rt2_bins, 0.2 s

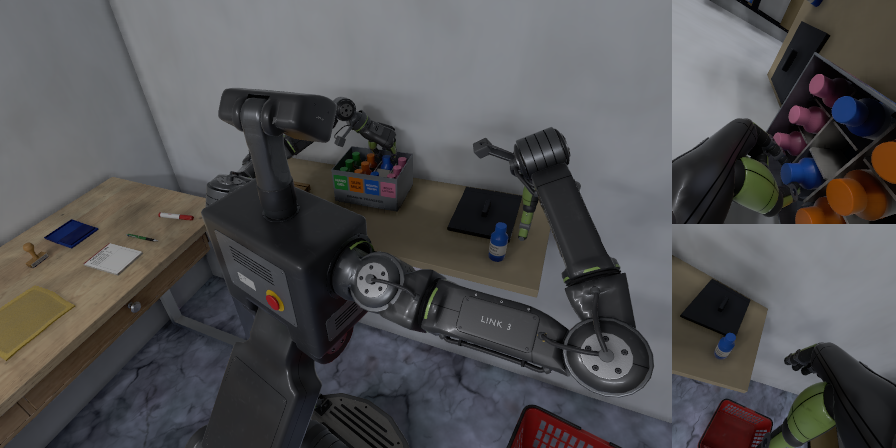R 364 -340 263, 1 0 -100, 100 0 1, 96, tips 15 -12 123, 21 106 124, 4 106 125, -13 107 122, -28 104 102. L 631 219 109, 39 10 -91, -29 96 -2, 11, tips 16 -28 124, 16 -63 125, 6 -45 63, -10 -43 56, -22 -42 50. Base. Camera -358 -537 797, 55 58 -60, 66 -74 -10

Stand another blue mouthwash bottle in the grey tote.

0 128 128 128 128 128 128 0 128 128 128 128 128 128 128 128 128 128 128 128 128 128 128 128 128 128 128 128 128 230 128 139 131 127 118 131 128 128 128 128 128 128 128 128 128 128 128 128
